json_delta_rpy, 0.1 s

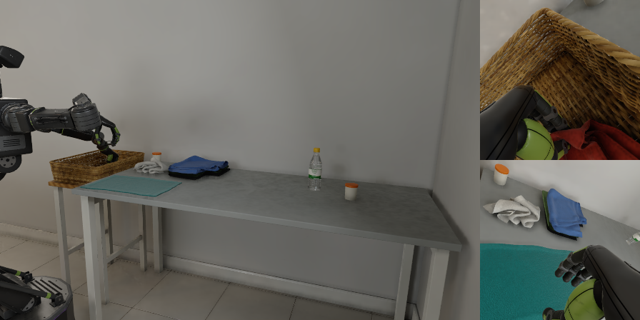R 380 -270 1033, 3 4 -100, 97 -26 1, 47, tips 15 16 124, 21 78 126, 4 78 125, -12 78 122, -27 80 109. L 675 135 783, -8 -2 -100, -98 -19 8, 2, tips 11 -30 123, 21 -46 124, 4 -48 126, -12 -47 122, -28 -88 110. Base. Camera -590 -1766 1314, 79 57 -21, 59 -81 2

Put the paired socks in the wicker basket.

{"right": {"grip": 0.50}, "left": {"grip": 0.00}}
